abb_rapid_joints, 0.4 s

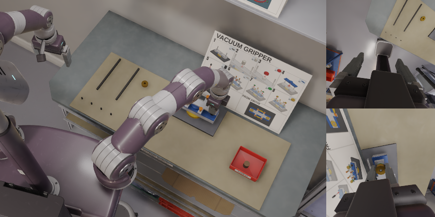R joints 31 62 22 55 0 41 74, 494 -452 114, 0 0 -100, -96 26 0, 27. L joints -8 1 28 102 0 49 7, 396 142 370, 0 0 -100, 0 -100 0, 94. Torso joints 920. Base. Camera -349 -407 1627, 46 9 -88, 25 -97 3
T_ROB_R: MoveAbsJ [31.3,62.3,21.7,54.8,0.3,41.2,73.7], vmax, fine, tool0;
T_ROB_R: g_MoveTo 27.0;
T_ROB_L: MoveAbsJ [-7.6,0.6,28.2,101.9,0.3,48.9,7.5], vmax, fine, tool0;
T_ROB_L: g_MoveTo 94.0;
Set_torso [920.2];
Set_base [0.0,0.0,0.0];

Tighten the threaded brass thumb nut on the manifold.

T_ROB_R: MoveAbsJ [31.1,62.6,21.5,54.5,-0.4,41.6,105.1], vmax, fine, tool0;
T_ROB_R: g_MoveTo 15.2;
T_ROB_L: MoveAbsJ [-7.7,0.7,28.2,101.9,0.3,48.9,7.5], vmax, fine, tool0;
